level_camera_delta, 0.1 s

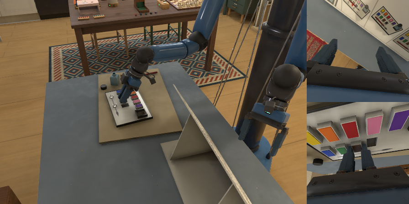R -148 649 862, -48 86 -17, 34 0 -94, 20. L 320 576 516, -30 87 -40, -67 11 74, 94. Base. Camera 1505, -1 62 79, 100 1 0

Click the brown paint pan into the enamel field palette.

R501500500500500499515 L500500500 B500500500
